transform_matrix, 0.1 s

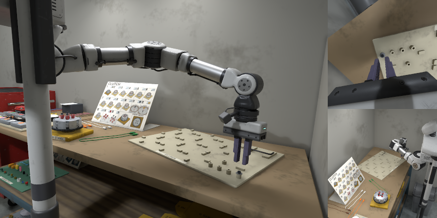R 467 -557 68, 0 0 -100, 37 93 1, 16. Base. Camera -174 -592 299, 90 42 -14, 43 -90 4
matrix: -0.927 0.374 0.004 0.467 0.374 0.927 0.004 -0.557 -0.003 0.005 -1.000 0.068; gripper: 0.016
base: 0.000 0.000 0.000

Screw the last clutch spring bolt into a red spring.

matrix: -0.927 0.375 0.004 0.466 0.375 0.927 0.003 -0.557 -0.003 0.005 -1.000 0.066
